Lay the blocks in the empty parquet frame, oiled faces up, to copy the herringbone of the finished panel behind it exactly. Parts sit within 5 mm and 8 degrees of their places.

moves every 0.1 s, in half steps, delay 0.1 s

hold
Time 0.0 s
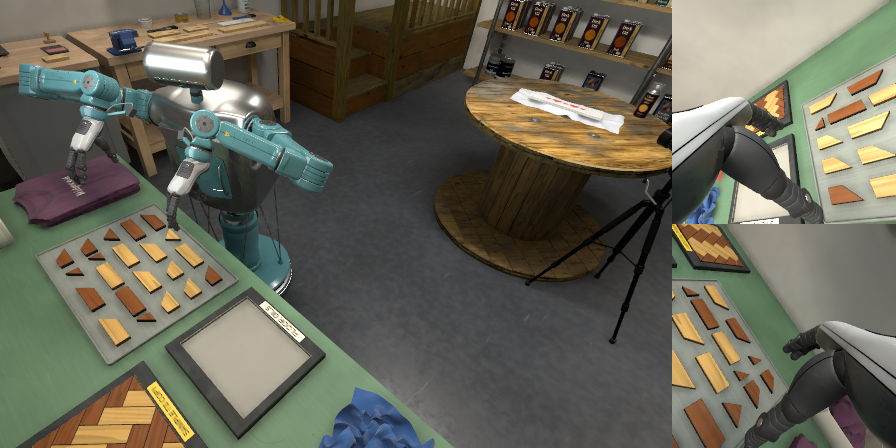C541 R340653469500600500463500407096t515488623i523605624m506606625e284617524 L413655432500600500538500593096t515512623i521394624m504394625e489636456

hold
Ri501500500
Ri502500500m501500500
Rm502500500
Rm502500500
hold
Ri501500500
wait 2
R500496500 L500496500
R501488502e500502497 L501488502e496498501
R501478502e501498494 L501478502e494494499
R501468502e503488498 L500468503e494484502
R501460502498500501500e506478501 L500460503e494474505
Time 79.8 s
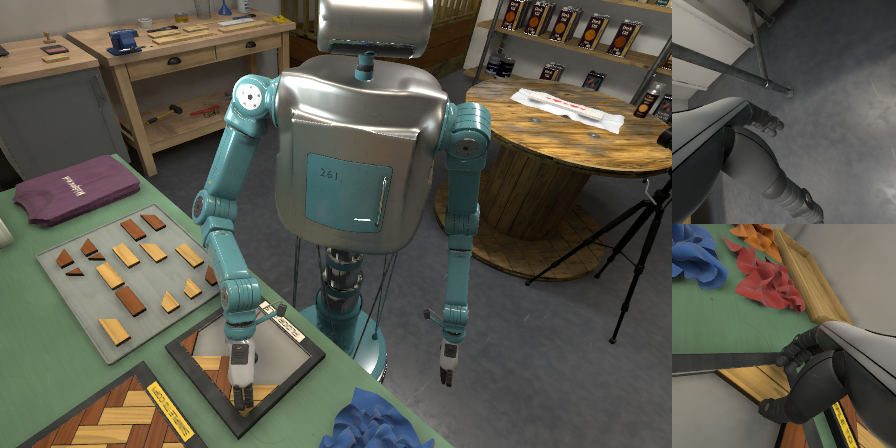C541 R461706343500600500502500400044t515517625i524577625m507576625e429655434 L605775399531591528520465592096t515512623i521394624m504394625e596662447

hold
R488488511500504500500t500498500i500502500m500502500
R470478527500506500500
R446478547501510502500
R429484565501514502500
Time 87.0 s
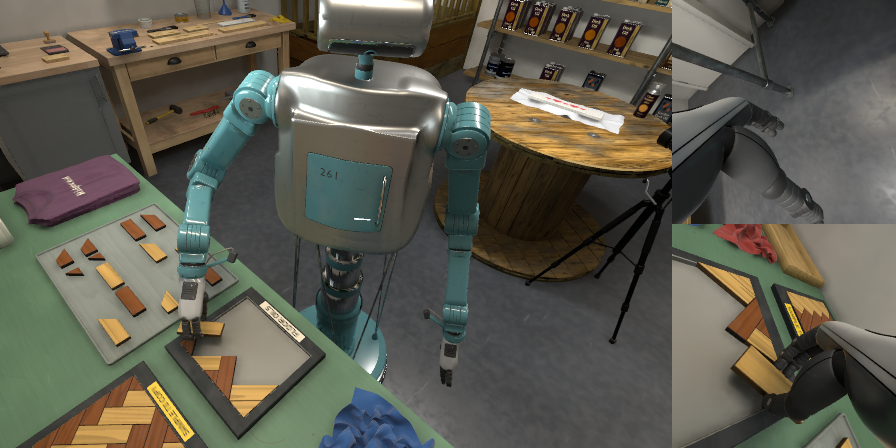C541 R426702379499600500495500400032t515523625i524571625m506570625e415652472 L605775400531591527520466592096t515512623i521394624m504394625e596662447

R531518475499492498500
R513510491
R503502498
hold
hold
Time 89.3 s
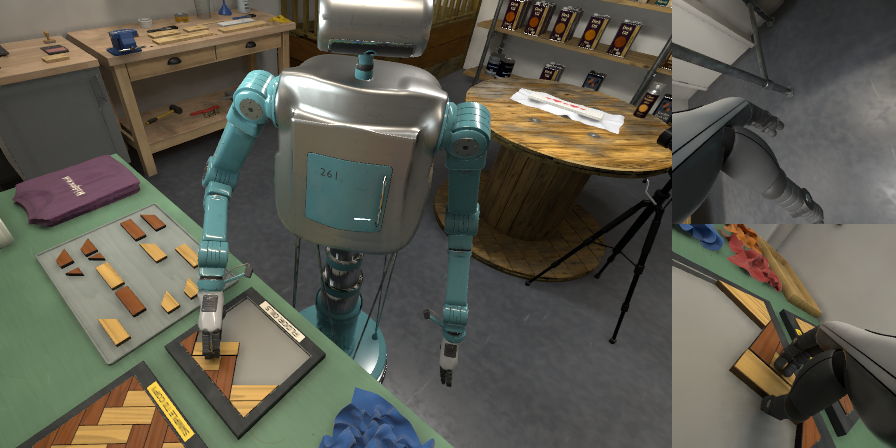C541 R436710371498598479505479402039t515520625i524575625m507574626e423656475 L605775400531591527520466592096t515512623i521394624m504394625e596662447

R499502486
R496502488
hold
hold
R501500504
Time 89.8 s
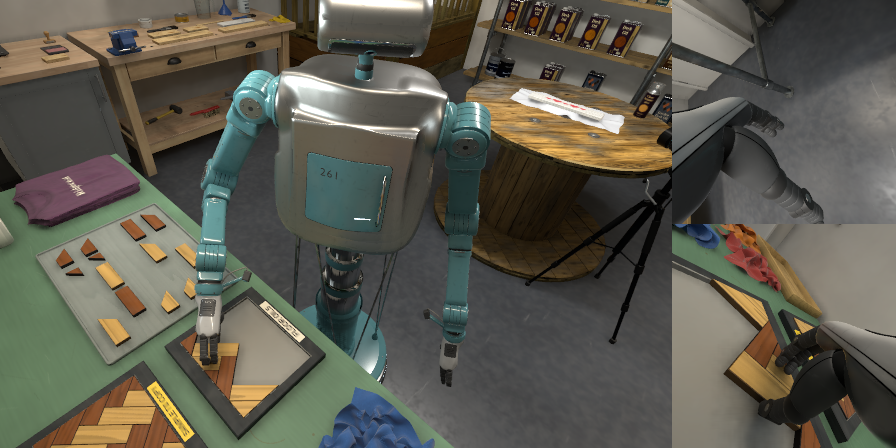C541 R436710368498598479505479402046t515516625i524577625m507577626e423657472 L605775400531591527520466592096t515512623i521394624m504394625e596662447

R503496508503500500500
R502484503523500498500
R499472496542500496500
R498478494535500497500
R500490497m500499500
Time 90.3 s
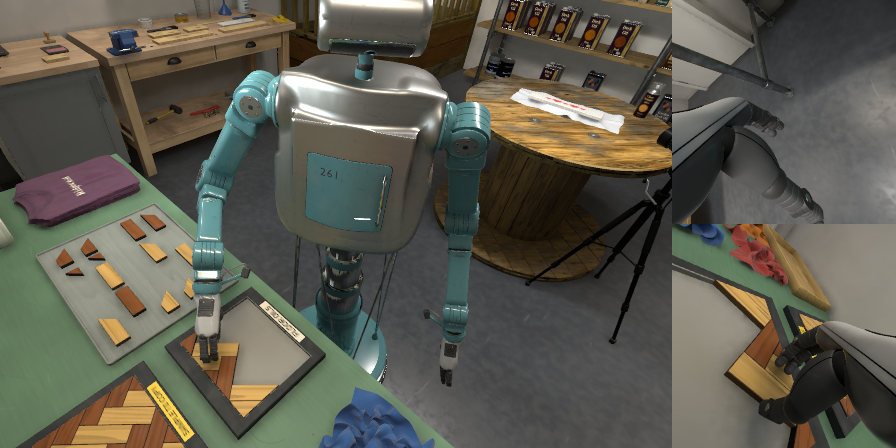C541 R436707369499600494505494400045t515517625i524577625m507577626e420656467 L605775400531591527520466592096t515512623i521394624m504394625e596662447

hold
hold
R484490509500502500500t500499500i500502500m500502500
R465480523500506500500
R439478542500512500500
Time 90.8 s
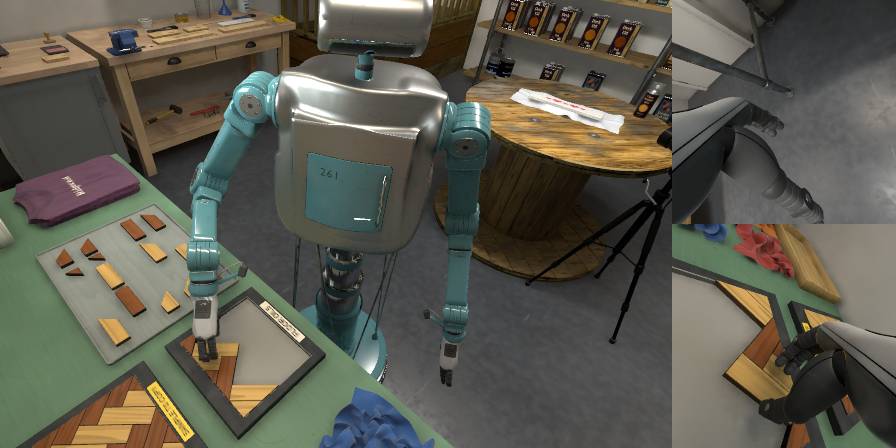C541 R435705370500600500504500400045t515517625i524577625m507577626e418655464 L605775400531591527520466592096t515512623i521394624m504394625e596662447

R420482556499516498500
R407490566499518498500
R399498572500520500500
R394502573501520502500
R394500573500520500500
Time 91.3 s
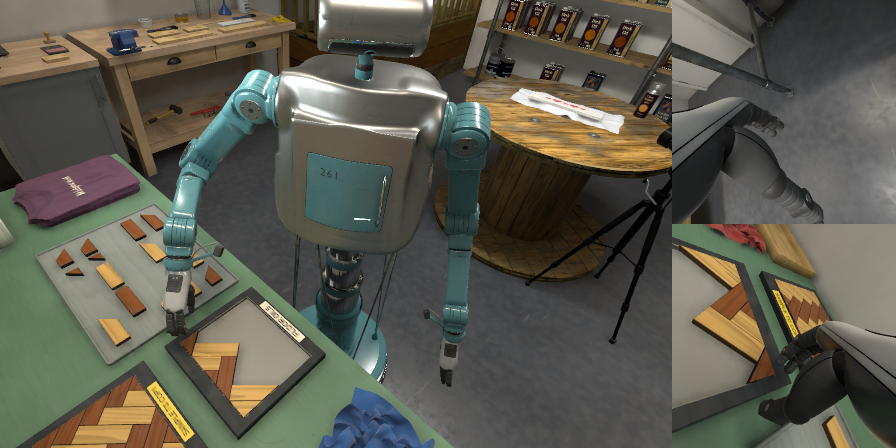C541 R414701385500600500490500401047t515516625i524578625m507579626e408645481 L605775400531591527520466592096t515512623i521394624m504394625e596662447

R394500573500520500500
R394500573501522502500e488454551
R394502573501522502500e492458543
R396502574501520502500e490456537
R394500573500520500500e489456528
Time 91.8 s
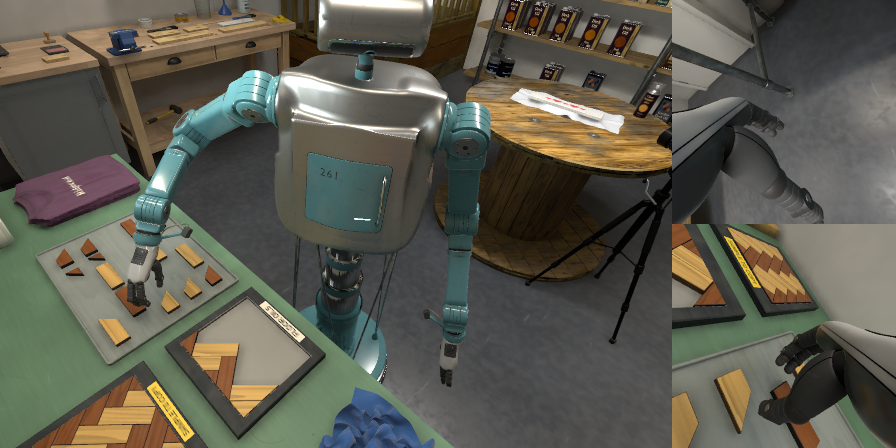C541 R386701404500600500471500404047t515516625i524578625m507579626e403631496 L605775400531591527520466592096t515512623i521394624m504394625e596662447

R394500573500520500500
R394500573501520502500
R396502574503522500500
R396500574501522502500
R394500573501520502500
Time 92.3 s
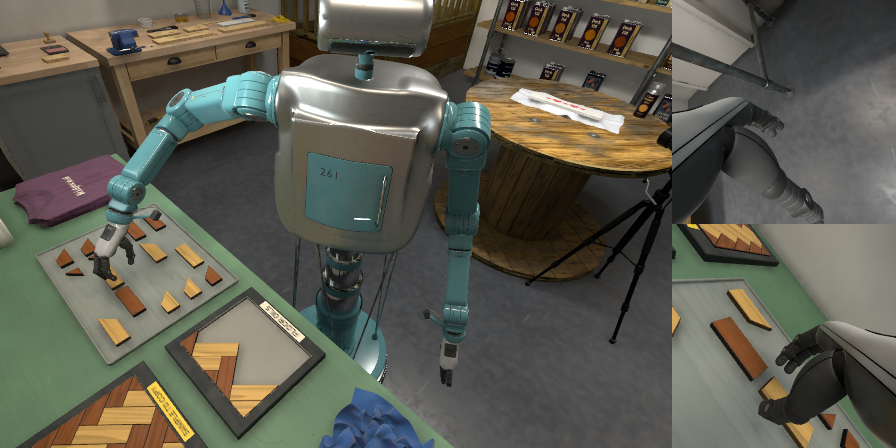C541 R361701422500600500456500410047t515516625i524578625m507579626e399619501 L605775400531591527520466592096t515512623i521394624m504394625e596662447

R394500573500520500500
R393502571500522500500
R400510571501520502500
R410520563501518502500
R433530547501514502500
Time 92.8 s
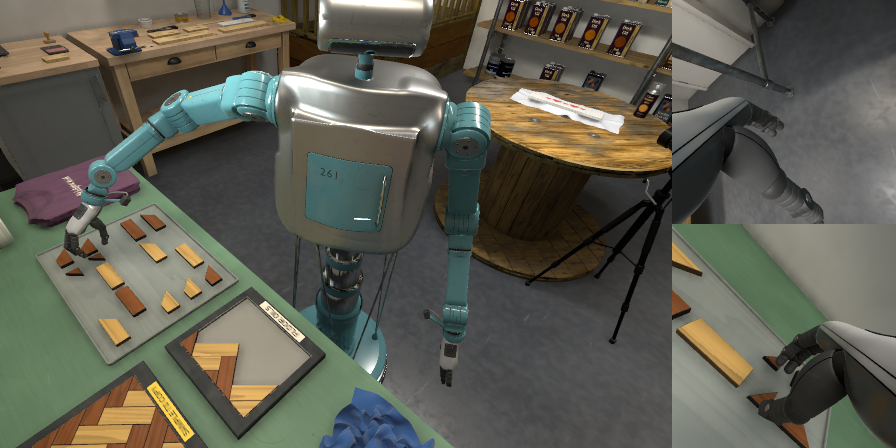C541 R330702443500600500438500422047t515516625i524578625m507579626e397621496 L605775400531591527520466592096t515512623i521394624m504394625e596662447

R455532530501508502500
R479522515
hold
hold
R500502500
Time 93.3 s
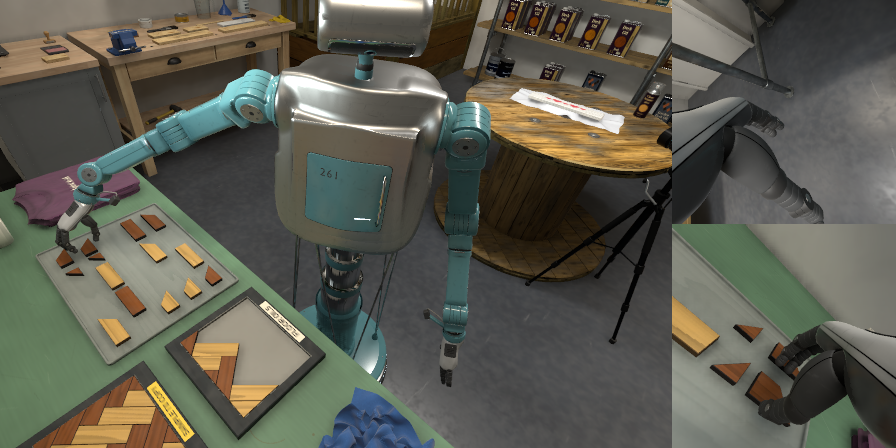C541 R320707450500600500433500426047t515516625i524578625m507579626e396628485 L605775400531591527520466592096t515512623i521394624m504394625e596662447

hold
hold
R500514500500502500500
R498528501
R500530500
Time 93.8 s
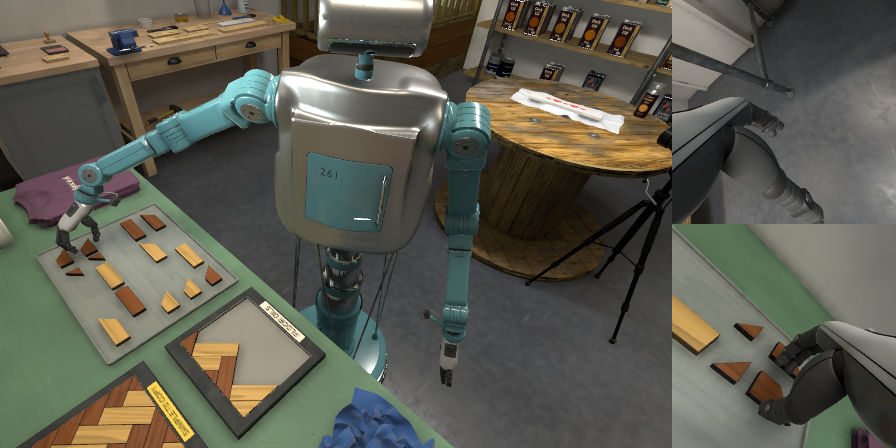C541 R320709450500600500432500426047t515516625i524578625m507579626e396629484 L605775400531591527520466592096t515512623i521394624m504394625e596662447

R502524499
hold
R500504500
hold
hold
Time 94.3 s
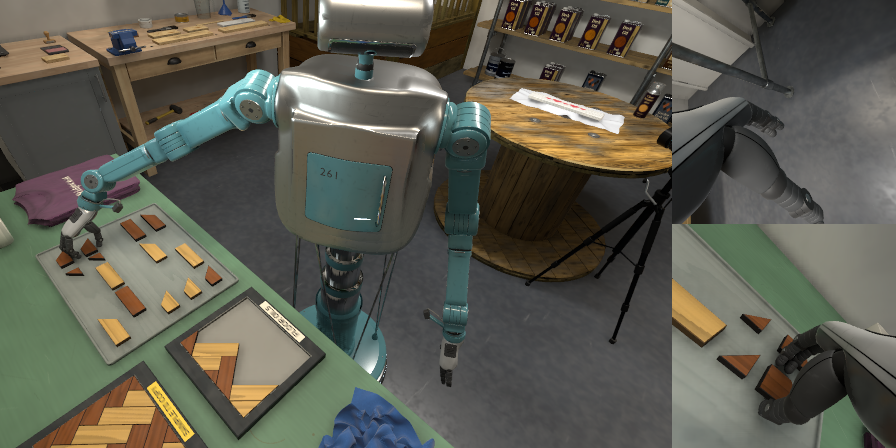C541 R320714450500600500432500426047t515516625i524578625m507579626e396632478 L605775400531591527520466592096t515512623i521394624m504394625e596662447

Rt500504500i500497500m500496500
Rt500506500i500495500m500494500
Rt500506500i500495500
Rt500505500i500495500m500494500
Rt500505500i500495500m500494500
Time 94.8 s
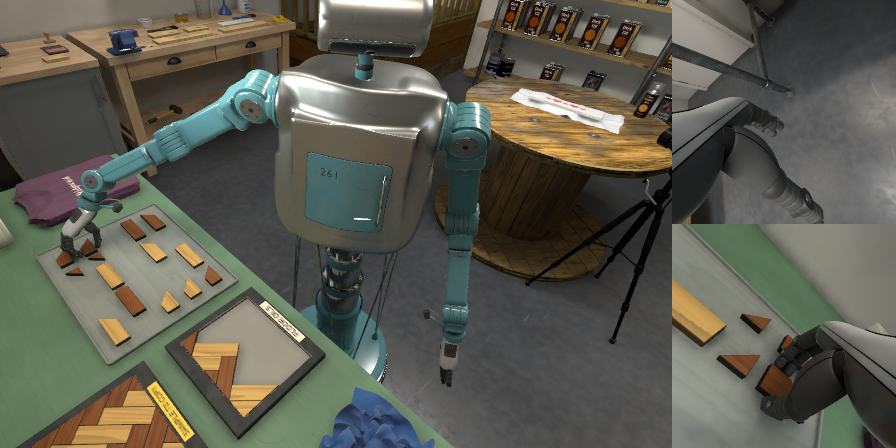C541 R320714450500600500432500426037t515521625i524573625m506573626e396632478 L605775400531591527520466592096t515512623i521394624m504394625e596662447

Rt500505500i500495500m500494500
Rt500500499i500497500m500499500
Rt500506499m500498499
R500498500t501508498m500497498
R498484501
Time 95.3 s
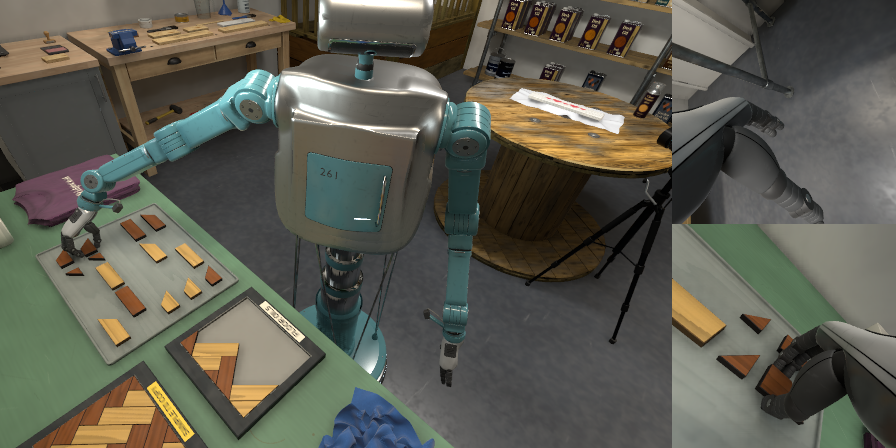C541 R320714450500600500432500426032t515522625i524570626m507570626e396632478 L605775400531591527520466592096t515512623i521394624m504394625e596662447

R500466500i499498499m500496499
R513456491500504500500i499497499
R530454480500508500500
R546462468500510500500
R562476459499512498500
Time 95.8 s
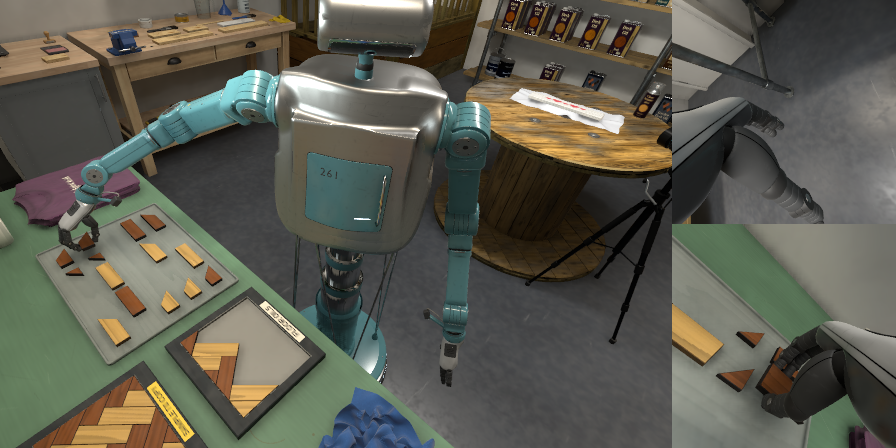C541 R323704448499600501429500429032t515523624i524570625m507570626e397625491 L605775400531591527520466592096t515512623i521394624m504394625e596662447

R570486454498512497500e496452532
R573492451498514497500e517498530
R572496452499516498500
R573498451499516498500
R586500442500518500500
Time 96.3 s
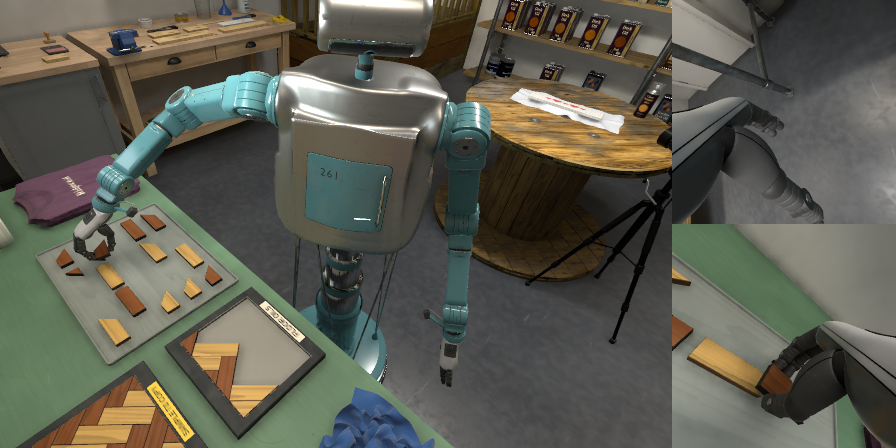C541 R342701435500600500421501438032t515523624i524570625m507570626e399619501 L605775400531591527520466592096t515512623i521394624m504394625e596662447

R597500433500522500500
R604498429500524500500
R606498427500522500500
R606500427500522500500e537568456
R606500427500522500500e537566446
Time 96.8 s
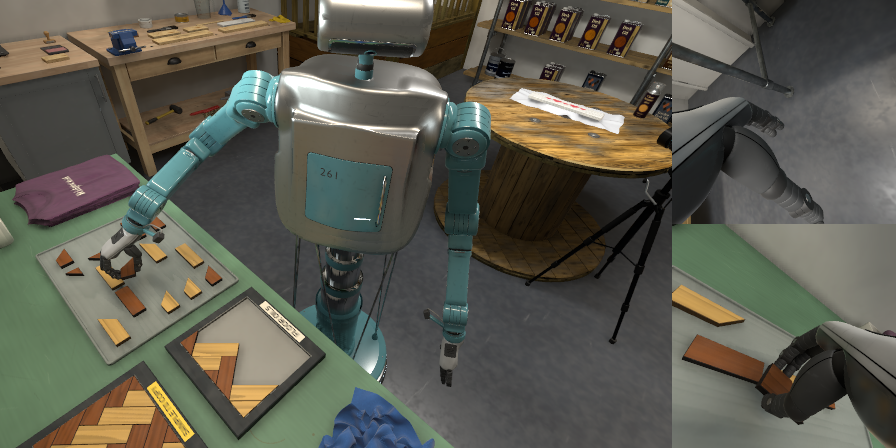C541 R366701419500600500412500453032t515523624i524570625m507570626e412639499 L605775400531591527520466592096t515512623i521394624m504394625e596662447

R607500429500522500500t499506499e541566435
R608500428502522499500e549564425
R607500429502522499500e554558415
R606500427500522500500e559552412
R607500429500522500500e564546408
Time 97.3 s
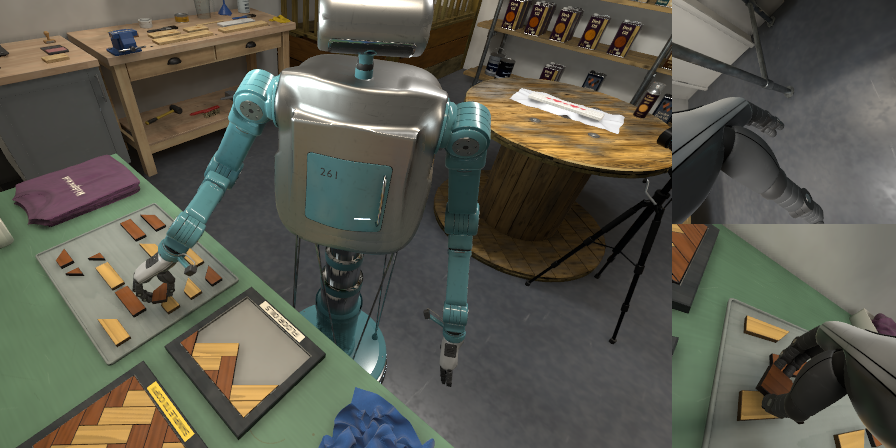C541 R394701400500600500404500473032t515523624i524570625m507570626e424656481 L605775400531591527520466592096t515512623i521394624m504394625e596662447

R607502429500522497500e567536406
R599508432500520497500
R589514439500518500500e554512421
R568520455500512500500e537506443
R543522471500508500500e528502464
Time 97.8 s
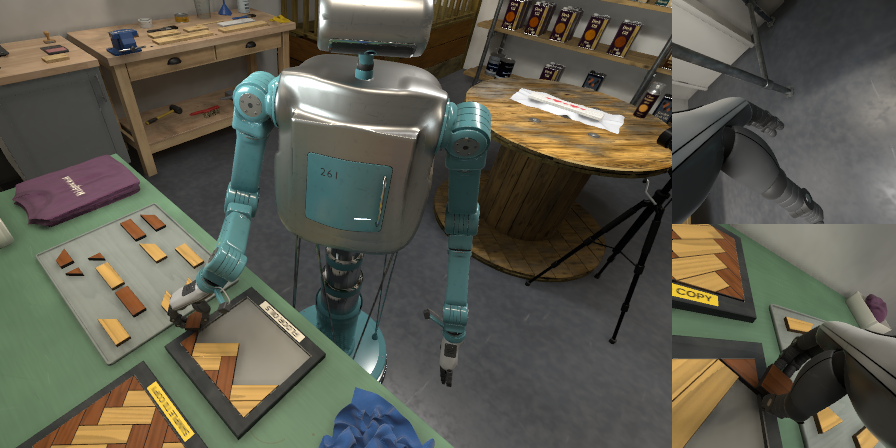C541 R423703381500600500400500493032t515523624i524570625m507570626e441664457 L605775400531591527520466592096t515512623i521394624m504394625e596662447

R521514487e515502484
hold
hold
hold
hold
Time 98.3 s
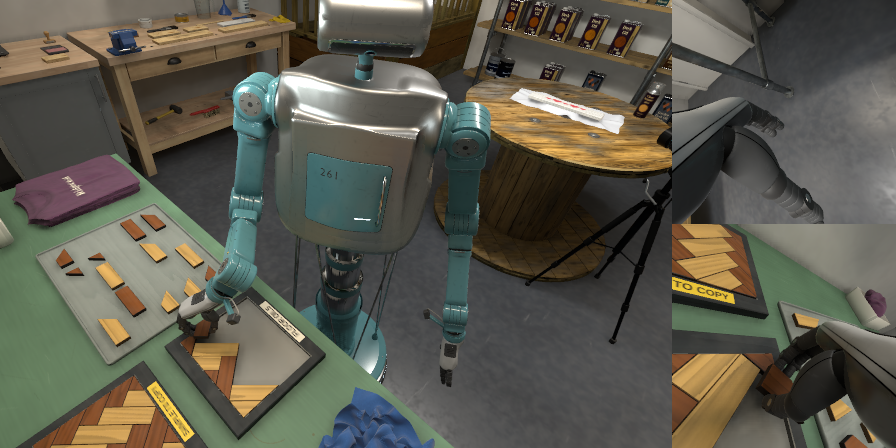C541 R427705378500600500400500496032t515523624i524570625m507570626e445664452 L605775400531591527520466592096t515512623i521394624m504394625e596662447

R500502500500500503500
R507510500500498517500
R513516498501498532500
R513518498500498534500
R510518500500498530500
R504516502500500517500
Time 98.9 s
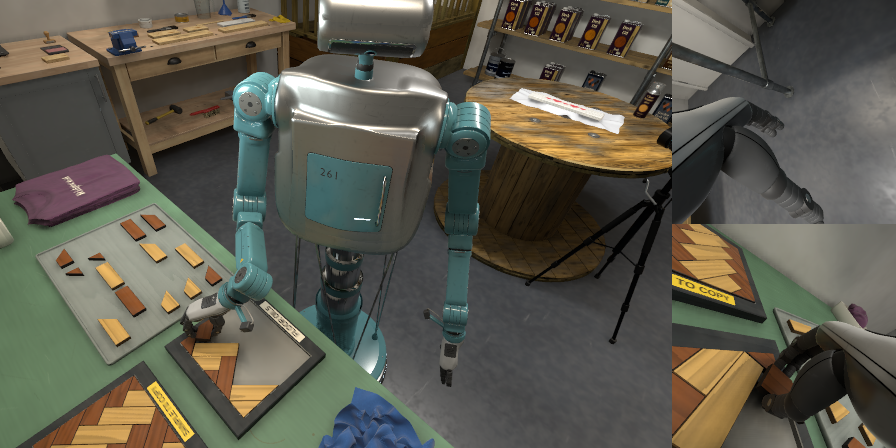C541 R428708378482598500402482494032t515523624i524570625m507570626e447665452 L605775400531591527520466592096t515512623i521394624m504394625e596662447

R501512502
hold
Rt501506499
hold
hold
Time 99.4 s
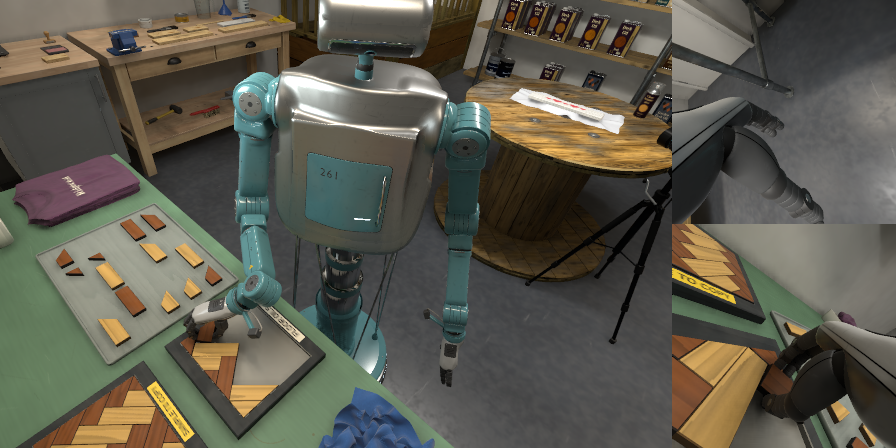C541 R428710378475597500403475494032t515523624i524570625m507570626e449665451 L605775400531591527520466592096t515512623i521394624m504394625e596662447

R499498498t500503500i500499500m500498500
R499496498t499500500i500499500m500501500
R499496498t500499500i500501500
R500496500t500499500i500502500m500502500
Rt500498500i500503500m500502500
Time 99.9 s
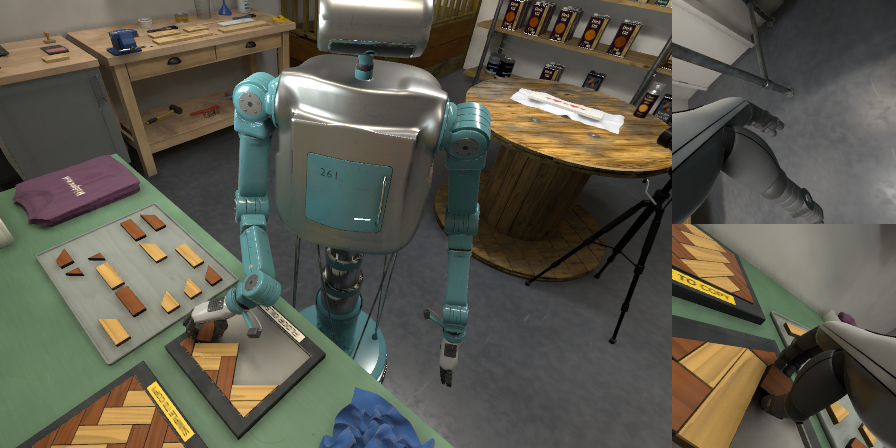C541 R428710378475597500403475494034t515522625i524571626m507571626e448665451 L605775400531591527520466592096t515512623i521394624m504394625e596662447

R499498498t500497500i500503500m500503500
R492500499t500496500i500504500m500506500
R487500499m500504500
R486500498
R486500495m500500499
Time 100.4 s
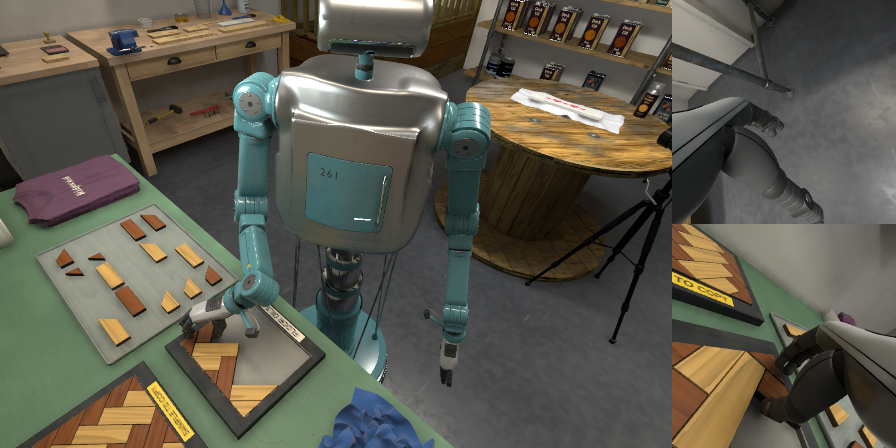C541 R427709378475597500403475494043t515518625i524576626m507576626e448665451 L605775400531591527520466592096t515512623i521394624m504394625e596662447

hold
Rt501501500
R503500500
R507498502499500496500t502503499
R502486503500500473500
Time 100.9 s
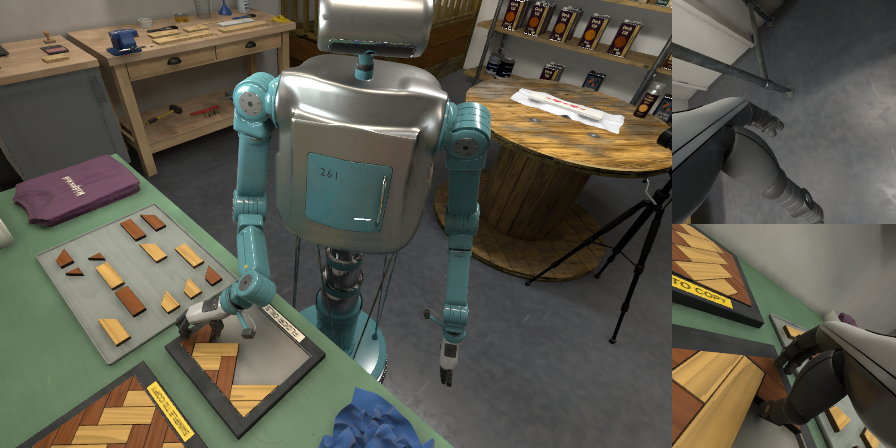C541 R425709378475597500403475494046t514515625i524576626m507576625e447664451 L605775400531591527520466592096t515512623i521394624m504394625e596662447

R494474502501500450500e479498508
R493478500499500461500t500499500e481496504
R499490498
hold
hold
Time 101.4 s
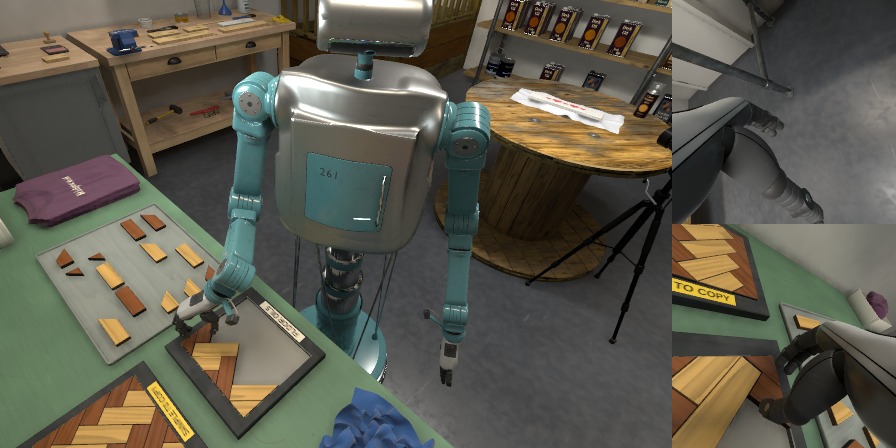C541 R426706378500600500400500494044t516518624i524576626m507576625e444664452 L605775400531591527520466592096t515512623i521394624m504394625e596662447

R488490514500496500500t500498500i500502500m500502500
R471478531500494500500
R450478554500488500500
R436484572500484500500
R425492587500480500500
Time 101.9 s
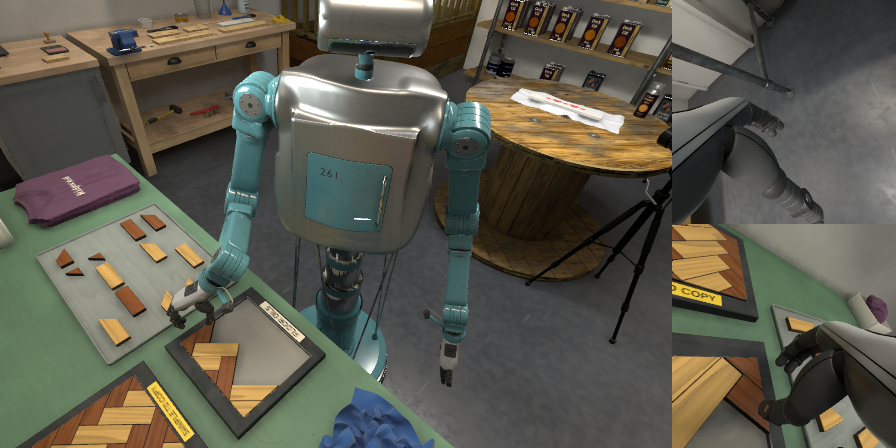C541 R421702384500600500401500489047t515516624i524578626m507578625e440664460 L605775400531591527520466592096t515512623i521394624m504394625e596662447

R419498596500480500500e434460616
R418500598500478500500
R417500596500478500500
R417500596500478500500
R418500598501478502500
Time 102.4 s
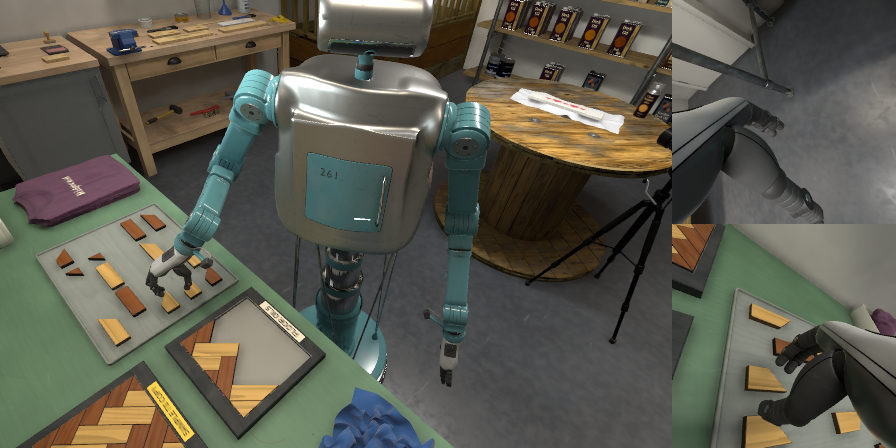C541 R399701409501600500404500470048t515515624i524578626m507578625e424652490 L605775400531591527520466592096t515512623i521394624m504394625e596662447

R418500598501478502500
R418500598500478500500
R418500598500478500500
R418500598500478500500e496420555
R418502598500478500500e508444541
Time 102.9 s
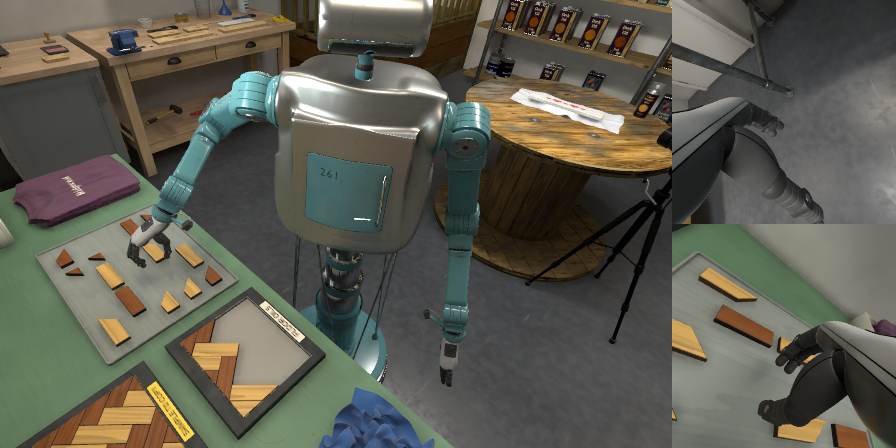C541 R378701434501600500413501451048t515515624i524578626m507578625e416628513 L605775400531591527520466592096t515512623i521394624m504394625e596662447

R418502598500480500500e507456530
R426500589500482500500e493454518
R435498577500482503500e485462506
R439502569500484503500e487480499
R444510566500486500500e491496494
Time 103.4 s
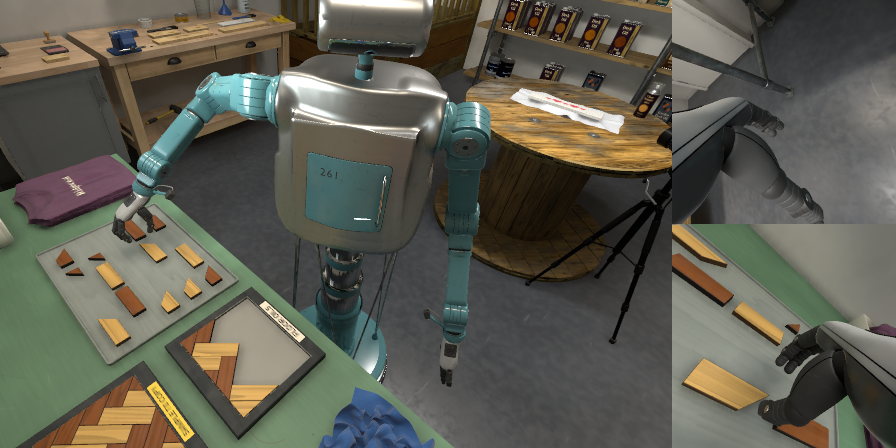C541 R359701456501600500422501437048t515515624i524578626m507578625e415614520 L605775400531591527520466592096t515512623i521394624m504394625e596662447

R446514562500486500500e497520490
R452520553501488502500e512550486
R464528542500490500500e513564478
R479526525500492500500e506546478
R491514512
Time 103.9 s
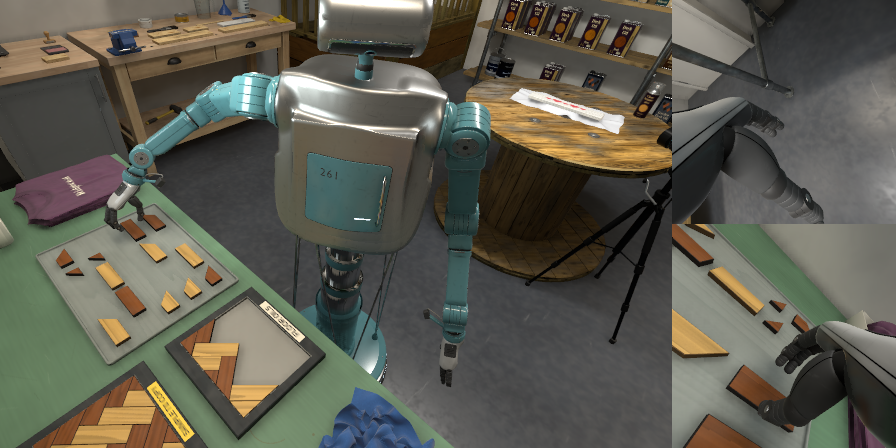C541 R344706474501600500431500428048t515515624i524578626m507578625e416622517 L605775400531591527520466592096t515512623i521394624m504394625e596662447

hold
hold
hold
R500516500
R500532500
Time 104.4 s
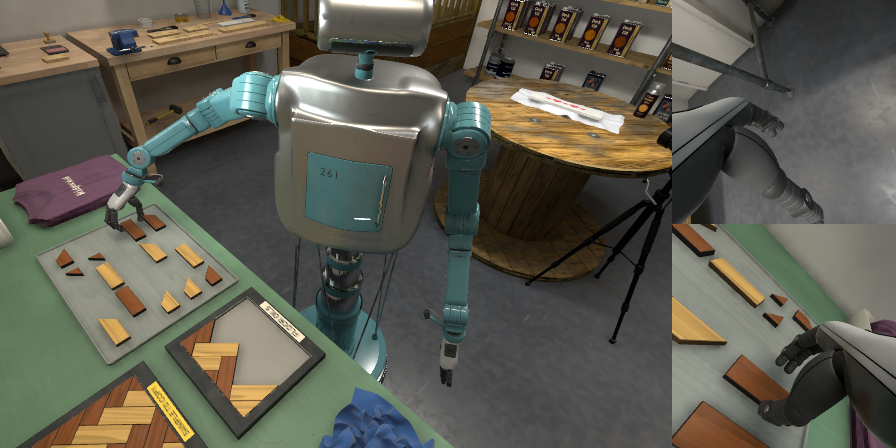C541 R343707475500600500432500427048t515515624i524578626m507578625e416624515 L605775400531591527520466592096t515512623i521394624m504394625e596662447

R501532502
R500522500
R500512500
hold
hold
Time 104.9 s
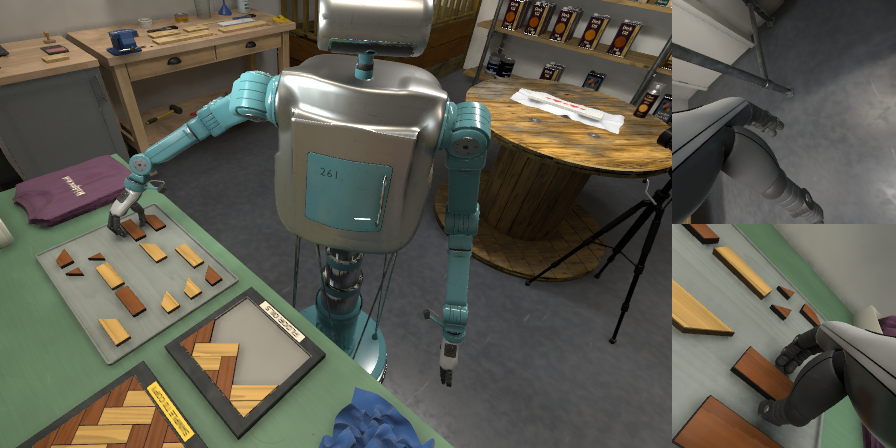C541 R343714475500600500432500426048t515515624i524578626m507578625e416629512 L605775400531591527520466592096t515512623i521394624m504394625e596662447

hold
Rt500505500i500495500m500495500
hold
Ri500495500m500495500
Rt500504500i500494500m500495500
Ri500495500m500495500
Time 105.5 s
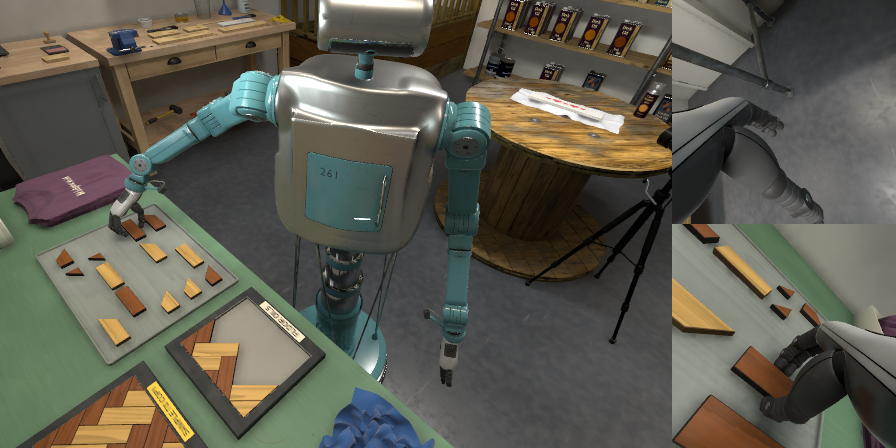C541 R343714475500600500432500427038t516520624i524573626m507573625e416629512 L605775400531591527520466592096t515512623i521394624m504394625e596662447

Rt499503500i500494500m500495500
Rt499498500i500499500m500495500
Rt500502500i500498500m500499500
Rt501506499i500498499
hold
R500490500t501507499i500497499m499498499
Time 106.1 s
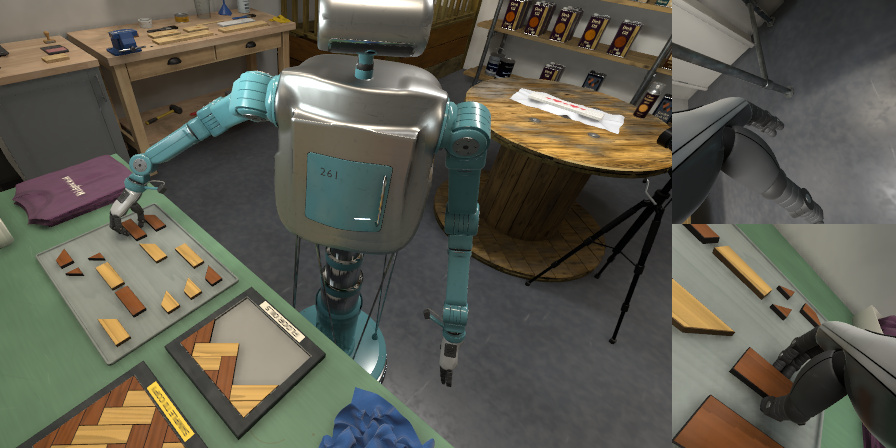C541 R343714475500600500432500427033t515521624i524568626m507569626e416629512 L605775400531591527520466592096t515512623i521394624m504394625e596662447

R500476500i499496499m499497499
R500464500
R502462499
R502460499e509482518
R500462500e513492515
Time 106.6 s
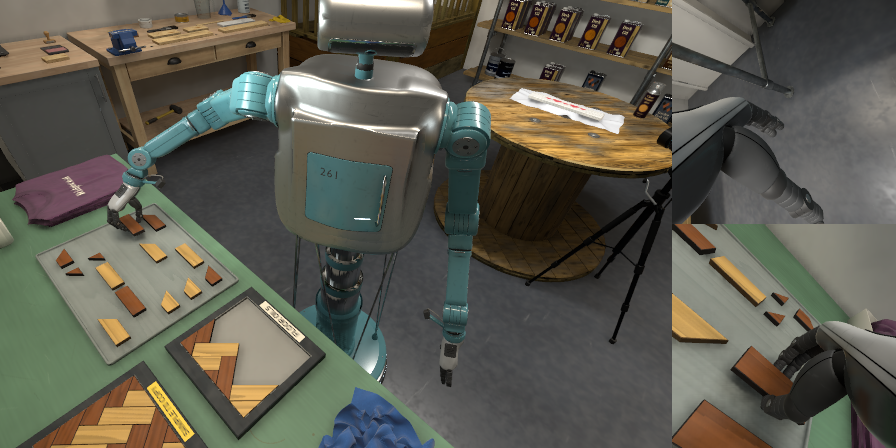C541 R343707475500600500432500427032t515522624i523568625m506569625e416624515 L605775400531591527520466592096t515512623i521394624m504394625e596662447

R500470500e513498511
Re508500504
hold
R500500500
hold
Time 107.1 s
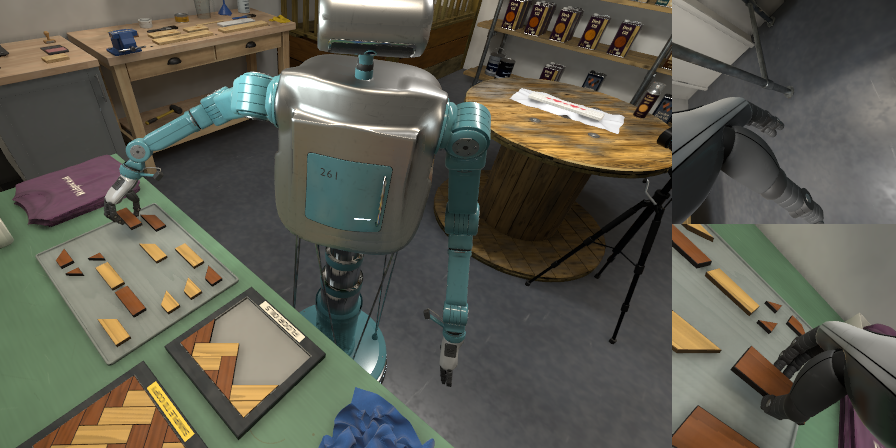C541 R343701475500600500432500427032t515522624i523568625m506569625e418623518 L605775400531591527520466592096t515512623i521394624m504394625e596662447

B499499503
B496497511
B492494522
B488491533
B484487543
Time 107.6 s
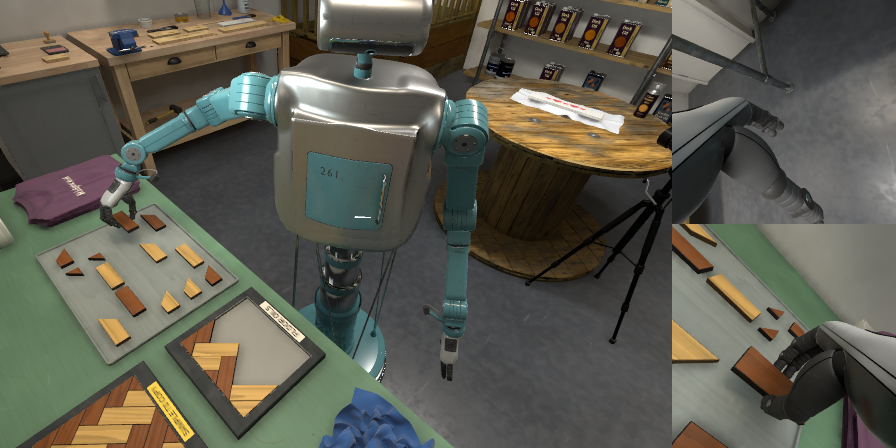C541 R341701469500600500436500423032t515522624i523568625m506569625e415623516 L606775406529591529516465593096t515512623i521394624m504394625e595662451

B481484552
B479482560
B477481567
B475479572
R500500500498500501500 B474478575
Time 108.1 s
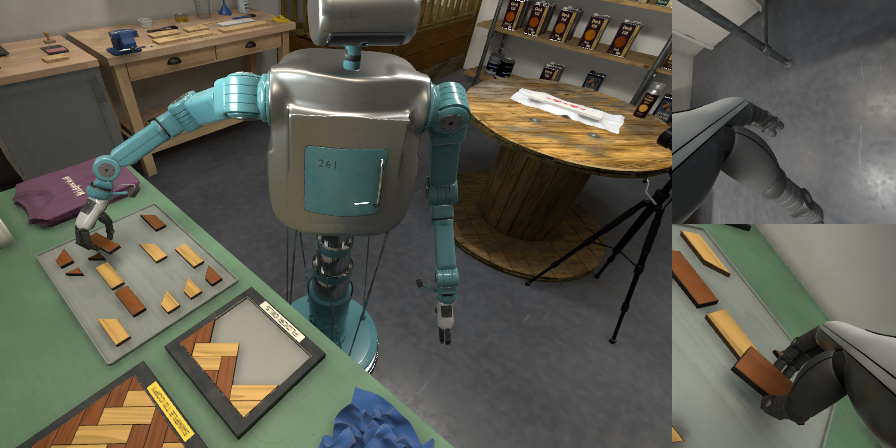C541 R336701446500600500452500412032t515522624i523568625m506569625e399623505 L608775436523591534497466594096t515512623i521394624m504394625e588662480

Rt500505499 B473477577
B473477577
B474478575
B475479571
B477481566
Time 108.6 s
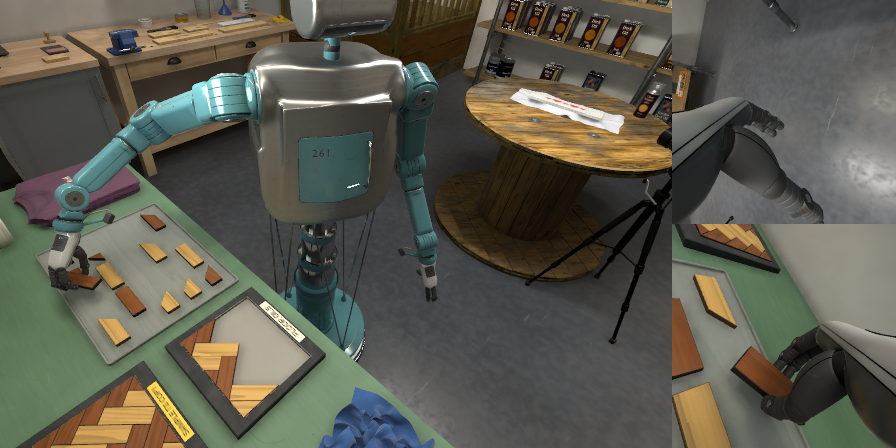C541 R337701410500600500479500402032t515521624i523568625m506569625e380623485 L601775480512591539470466589096t515512623i521394624m504394625e569662515

B480483559
B482485551
B485488542
B489491531
B493494520
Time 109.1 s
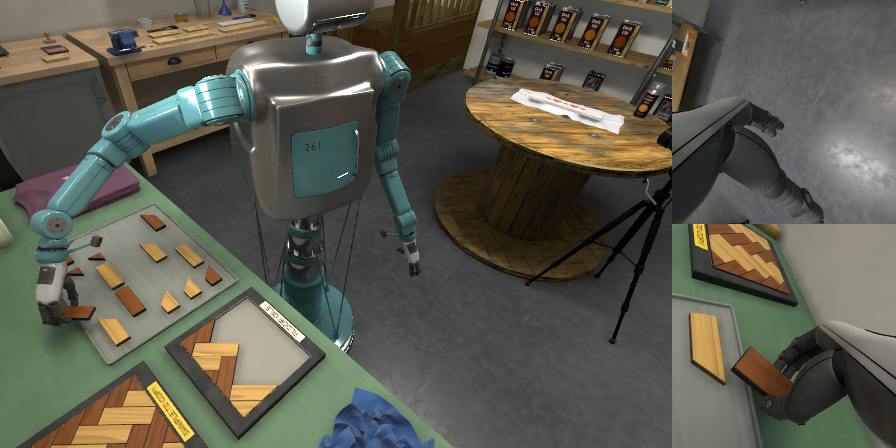C541 R345701384500600500502500400032t515521624i523568625m506569625e370623467 L586775511503591541451466580096t515512623i521394624m504394625e548662537

B497497509
hold
hold
hold
hold
